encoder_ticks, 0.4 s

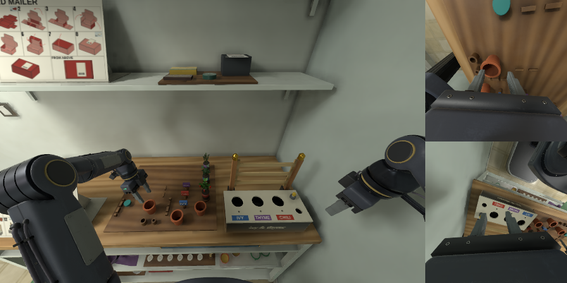R joints 13 -21 -3 105 -14 84 -42, 274 -358 332, 15 7 -99, -43 90 0, 41. L joints 15 33 -5 85 -5 68 -115, 466 323 105, -15 -26 -95, 98 -18 -11, 50. Torso joints 550. Base. Camera 60 -1 720, 81 -1 -59, -1 -100 0
2194,1805,2018,3237,1891,3003,1565,41,2214,2429,1990,3014,1992,2827,743,50,550,0,0,2048

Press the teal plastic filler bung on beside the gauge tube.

2194,1805,2019,3237,1891,3003,1565,41,2352,2483,1999,2879,1995,2854,557,50,550,0,0,2048
